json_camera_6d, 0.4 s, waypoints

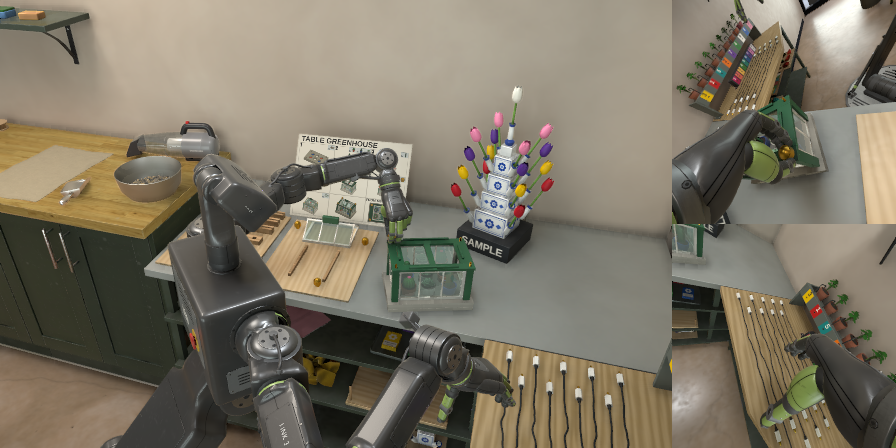R 241 326 1006, 1 85 53, 89 -24 38, 96, tips 15 -12 123, 21 106 124, 4 106 125, -13 107 122, -28 104 102. L 162 36 1639, 1 85 52, -29 -50 82, 18, tips 15 -31 124, 23 -63 125, 6 -64 125, -10 -41 59, -22 -40 54. Base. Camera 1065, -1 -85 -53
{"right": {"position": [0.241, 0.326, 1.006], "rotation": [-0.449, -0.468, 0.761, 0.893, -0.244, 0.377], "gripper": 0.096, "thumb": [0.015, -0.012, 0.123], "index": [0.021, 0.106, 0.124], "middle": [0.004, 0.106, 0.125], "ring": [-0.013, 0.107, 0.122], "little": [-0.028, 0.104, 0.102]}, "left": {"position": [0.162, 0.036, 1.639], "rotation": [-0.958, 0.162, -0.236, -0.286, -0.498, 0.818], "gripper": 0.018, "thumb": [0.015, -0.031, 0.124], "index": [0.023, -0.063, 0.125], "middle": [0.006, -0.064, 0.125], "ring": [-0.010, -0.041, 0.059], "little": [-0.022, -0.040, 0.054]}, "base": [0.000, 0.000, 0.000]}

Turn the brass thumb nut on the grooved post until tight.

{"right": {"position": [0.242, 0.326, 1.006], "rotation": [-0.449, -0.469, 0.761, 0.893, -0.244, 0.377], "gripper": 0.096, "thumb": [0.015, -0.012, 0.123], "index": [0.021, 0.106, 0.124], "middle": [0.004, 0.106, 0.125], "ring": [-0.013, 0.107, 0.122], "little": [-0.028, 0.104, 0.102]}, "left": {"position": [0.163, 0.035, 1.639], "rotation": [-0.869, 0.269, -0.415, -0.495, -0.451, 0.743], "gripper": 0.023, "thumb": [0.015, -0.027, 0.124], "index": [0.024, -0.066, 0.125], "middle": [0.006, -0.067, 0.125], "ring": [-0.010, -0.041, 0.060], "little": [-0.022, -0.040, 0.053]}, "base": [0.000, 0.000, 0.000]}
